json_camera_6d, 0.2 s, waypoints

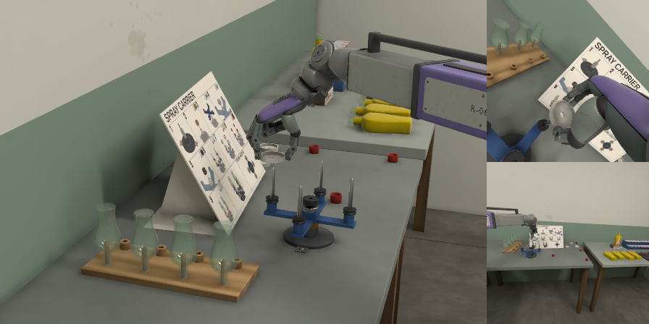R 62 -19 1675, -2 94 33, -99 -6 11, 47, tips 15 16 122, 24 78 123, 7 77 123, -8 29 64, -17 31 56. Base. Camera 720, 2 -94 -33
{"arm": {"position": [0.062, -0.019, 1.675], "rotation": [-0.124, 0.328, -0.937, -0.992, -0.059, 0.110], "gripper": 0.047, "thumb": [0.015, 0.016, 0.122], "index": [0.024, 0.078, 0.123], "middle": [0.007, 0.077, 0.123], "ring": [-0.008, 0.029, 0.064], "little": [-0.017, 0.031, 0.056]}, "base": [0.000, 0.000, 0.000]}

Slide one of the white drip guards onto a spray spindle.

{"arm": {"position": [0.064, -0.001, 1.681], "rotation": [-0.124, 0.328, -0.937, -0.992, -0.059, 0.110], "gripper": 0.032, "thumb": [0.016, 0.030, 0.119], "index": [0.023, 0.071, 0.122], "middle": [0.006, 0.069, 0.121], "ring": [-0.008, 0.029, 0.063], "little": [-0.017, 0.031, 0.057]}, "base": [0.000, 0.000, 0.000]}
